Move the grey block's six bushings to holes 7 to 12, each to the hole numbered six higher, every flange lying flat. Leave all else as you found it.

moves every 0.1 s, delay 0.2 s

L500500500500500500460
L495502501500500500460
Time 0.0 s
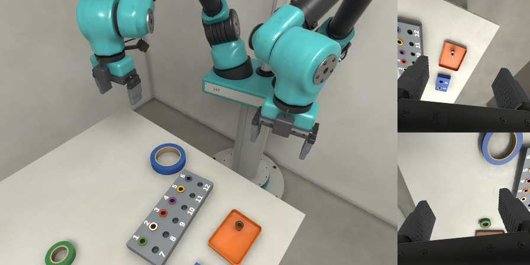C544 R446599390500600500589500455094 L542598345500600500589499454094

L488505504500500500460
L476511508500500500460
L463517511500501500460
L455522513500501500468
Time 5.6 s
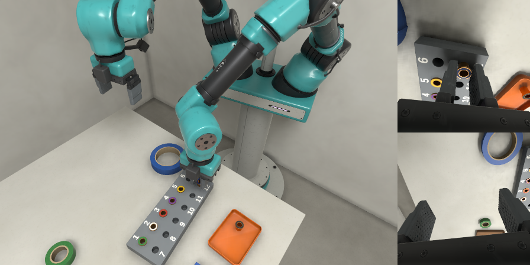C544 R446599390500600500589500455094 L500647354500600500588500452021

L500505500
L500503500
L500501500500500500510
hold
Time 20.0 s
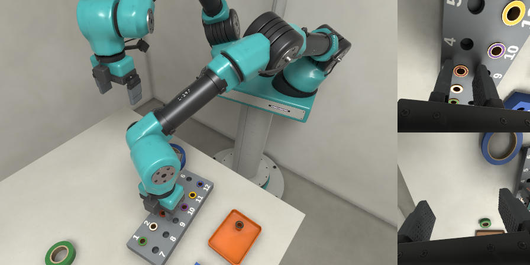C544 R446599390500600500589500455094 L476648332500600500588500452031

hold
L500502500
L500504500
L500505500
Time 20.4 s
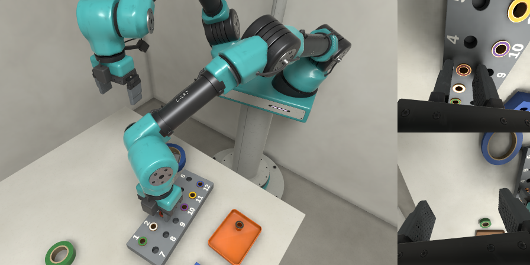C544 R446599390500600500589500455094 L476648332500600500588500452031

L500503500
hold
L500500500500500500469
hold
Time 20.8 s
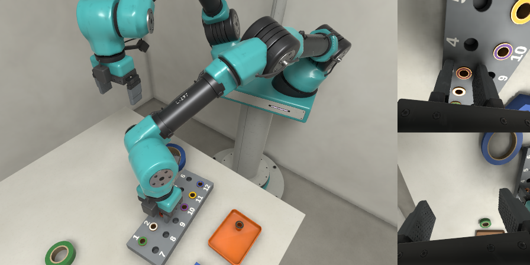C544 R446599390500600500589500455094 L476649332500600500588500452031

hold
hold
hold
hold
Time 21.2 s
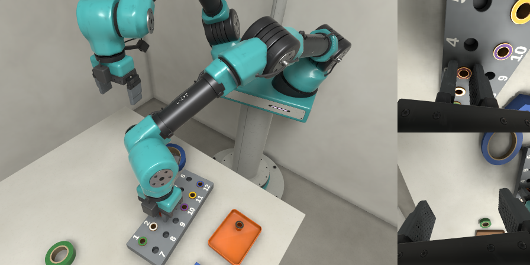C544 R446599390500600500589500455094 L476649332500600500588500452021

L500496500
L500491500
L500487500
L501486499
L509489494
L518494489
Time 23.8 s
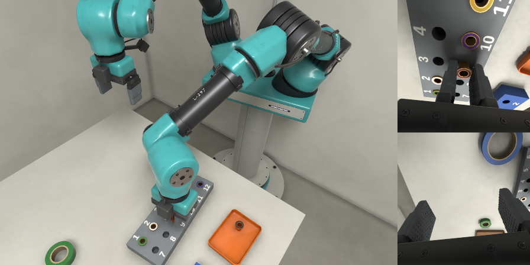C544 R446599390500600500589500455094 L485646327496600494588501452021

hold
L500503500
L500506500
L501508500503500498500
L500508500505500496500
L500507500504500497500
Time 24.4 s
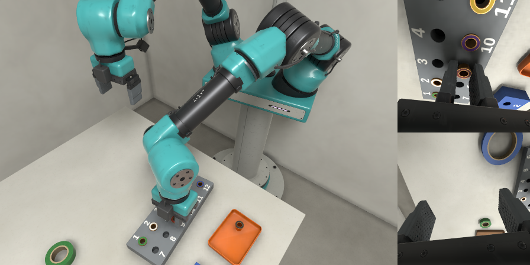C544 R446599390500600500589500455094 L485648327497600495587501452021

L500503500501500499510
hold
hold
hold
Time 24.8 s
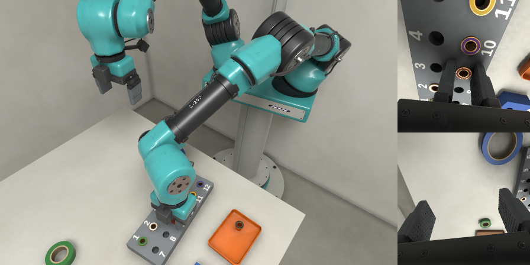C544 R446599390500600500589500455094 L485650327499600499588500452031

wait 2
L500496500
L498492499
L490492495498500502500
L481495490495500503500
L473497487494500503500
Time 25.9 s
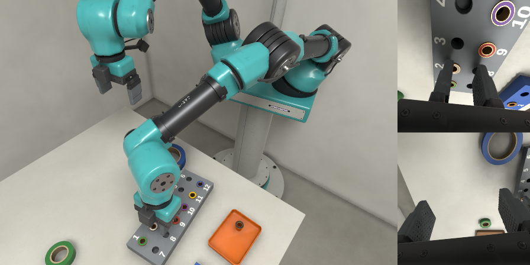C544 R446599390500600500589500455094 L473646321494599489588500452031

L497501498499500501500
hold
hold
L500502500
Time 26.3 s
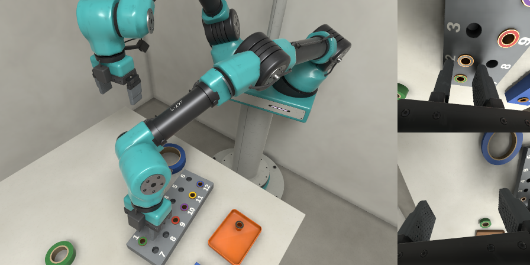C544 R446599390500600500589500455094 L469647319493599486588500452031

L500505500
L500505500
L500503500
hold
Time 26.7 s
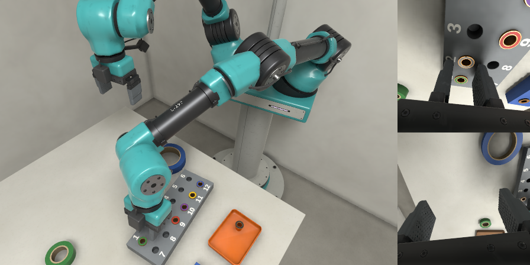C544 R446599390500600500589500455094 L469648319493599486588500452031

L500500500500500500469
L500500500
hold
hold
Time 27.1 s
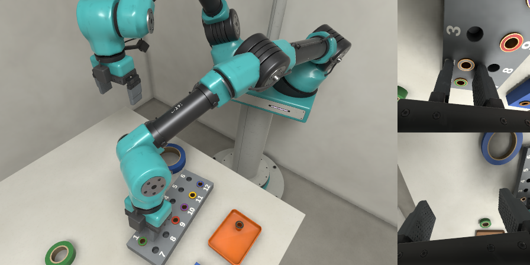C544 R446599390500600500589500455094 L469649319493599486588500452029

hold
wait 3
L500496500
L500491500
L500486500
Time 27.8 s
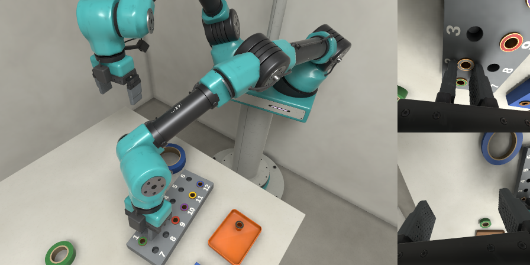C544 R446599390500600500589500455094 L469649319493599486588500452021

L502486499
L510489494
L518494490
L519500489
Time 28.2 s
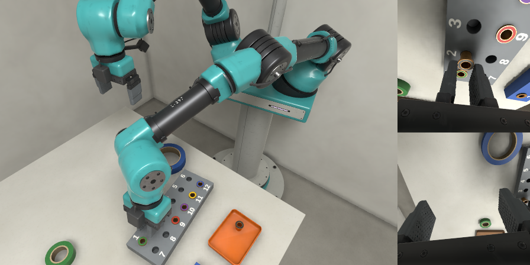C544 R446599390500600500589500455094 L470643319492599486587500452021

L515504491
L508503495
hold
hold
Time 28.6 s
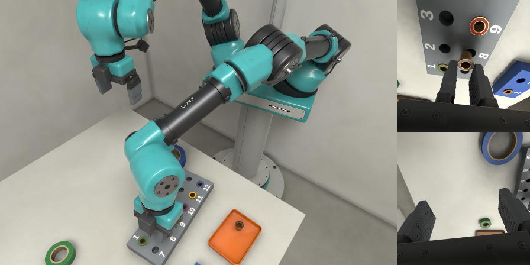C544 R446599390500600500589500455094 L477643315492599486588500452021

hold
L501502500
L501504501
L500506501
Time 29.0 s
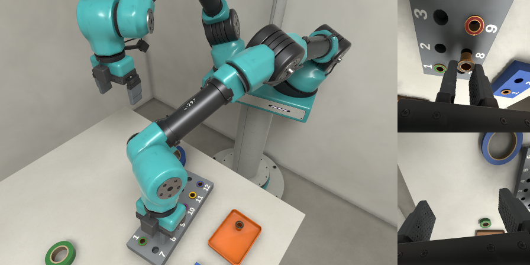C544 R446599390500600500589500455094 L478643315492599486588500452021

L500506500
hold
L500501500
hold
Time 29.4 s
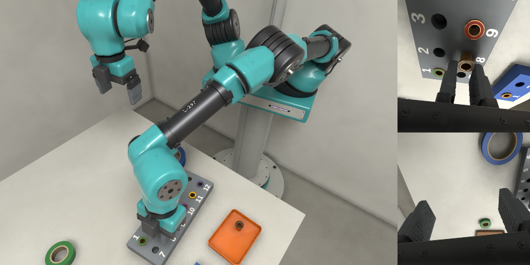C544 R446599390500600500589500455094 L478646315492599486588500452021

hold
L500498500
L500495500
L500495500
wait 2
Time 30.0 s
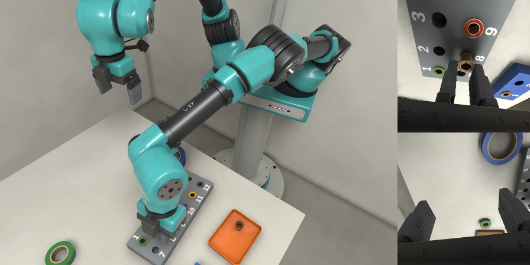C544 R446599390500600500589500455094 L478644315492599486588500452021

L500501500
L499502499
L499503499
L500505500
hold
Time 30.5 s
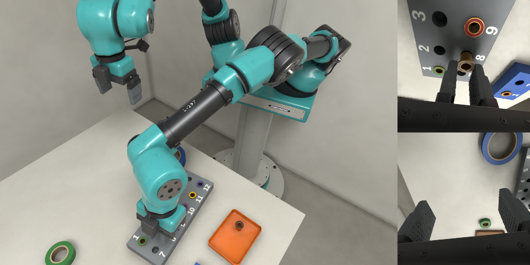C544 R446599390500600500589500455094 L478645315493599486588500452021

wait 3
L500505501
L500509501
L500512501
L501513501
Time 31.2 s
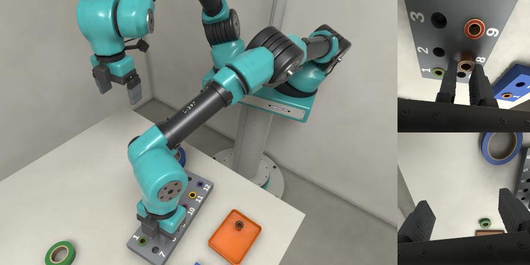C544 R446599390500600500589500455094 L478646315492599486588500452021

hold
L501511502501500500510
L501510502501500500510
L500508501
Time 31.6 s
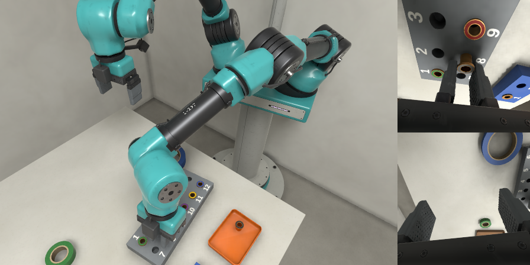C544 R446599390500600500589500455094 L478646314492599486588500452021

hold
hold
hold
L500496499
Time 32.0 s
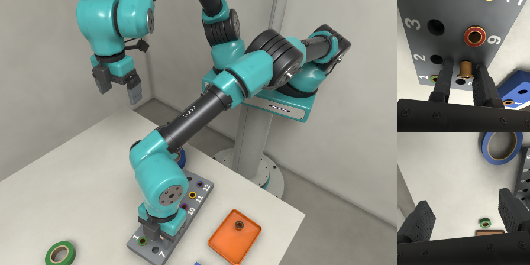C544 R446599390500600500589500455094 L478649315492599487588500452031

L498492499499500500500
L490491497496500502500
L482493494492500504500
L476496491490500506500
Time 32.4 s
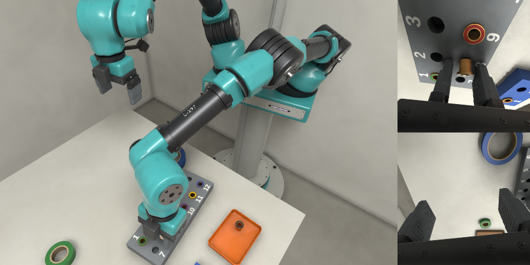C544 R446599390500600500589500455094 L477647315492599486588500452031

L473497491489500507500
L477501493491500506500
R500500500 L484502494493500504500
L492502496
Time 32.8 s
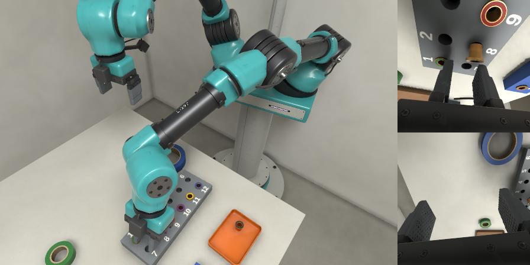C544 R446599390500600500589500455094 L469645311485595473588500452031

hold
hold
hold
L505492502502500499503
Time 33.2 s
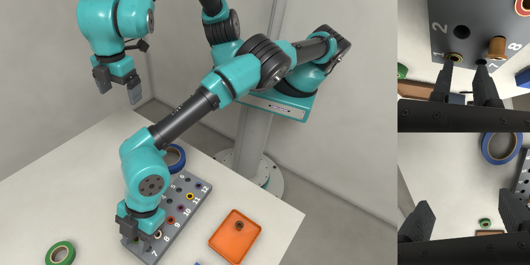C544 R446599390500600500589500455094 L464646310482593467588500452031

L510485505505499497500
L517484509509497495500
L522489511512496494500
L520497509510496495500
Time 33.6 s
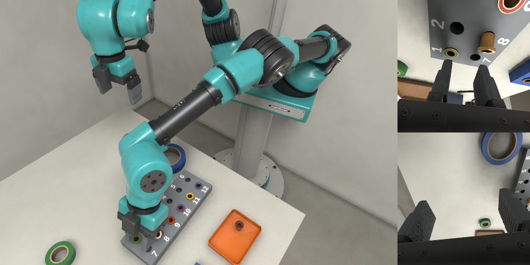C544 R446599390500600500589500455094 L467642312485595472588500453034

L512506506506497496500
L505506503503499498500
hold
hold
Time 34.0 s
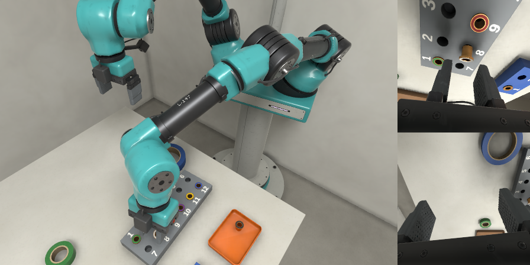C544 R446599390500600500589500455094 L474642315493598484591500457034

hold
L501505500
L501511499
L500512499
L500509500500501500500
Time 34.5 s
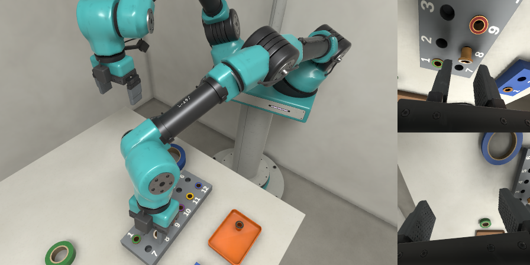C544 R446599390500600500589500455094 L475643315493598484590500457034

L500505500
hold
hold
L500499500500500500466
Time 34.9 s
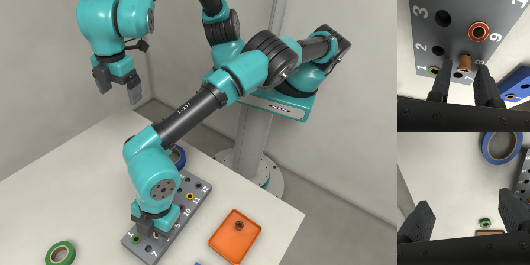C544 R446599390500600500589500455094 L474646315492598484590500457034

hold
L500500500
hold
hold
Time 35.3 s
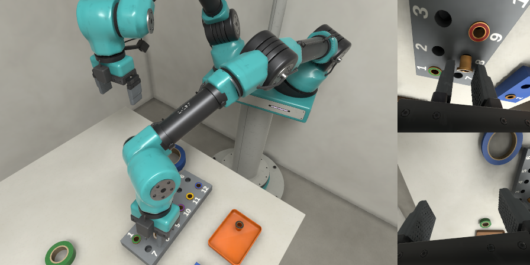C544 R446599390500600500589500455094 L474646315492598484590500457022

hold
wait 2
L500495500
L500489500
L500488500498500501500
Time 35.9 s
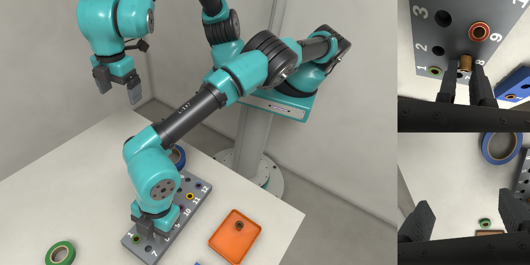C544 R446599390500600500589500455094 L474646315492598484590500457021

L501492500495500502500
L501495501491501504500
L501495501488502506500
L501495502487502507500
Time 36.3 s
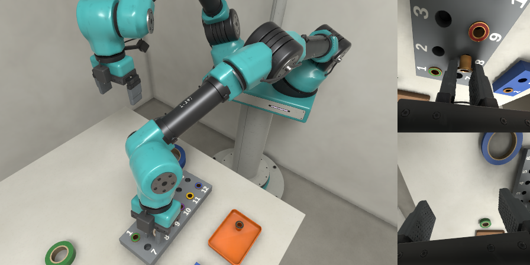C544 R446599390500600500589500455094 L475643315489597477590499456021

L502496503488501507500
L501500503489501507500
L501501502489502507500
L501501501490502506500
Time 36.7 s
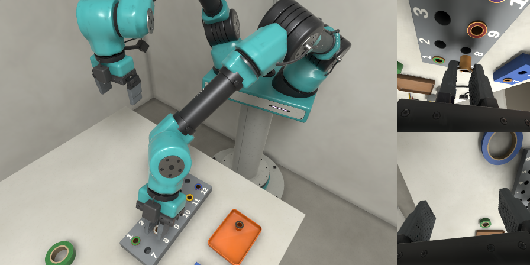C544 R446599390500600500589500455094 L475641316481590461589499455021

L501502502490502506500
L501503502491501505500
L502504502493501504500
L500503501495501503500
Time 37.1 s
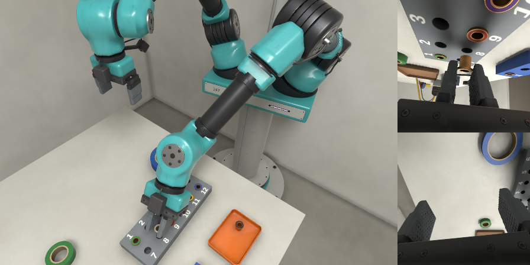C544 R446599390500600500589500455094 L475642317472580447588499453021

hold
hold
L500500500500500501500
hold
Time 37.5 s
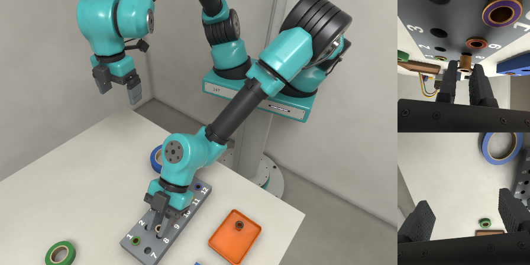C544 R446599390500600500589500455094 L475643317469576443588500452021

hold
L500500497502500498500
L499501496505500496500
L499501497505500496500
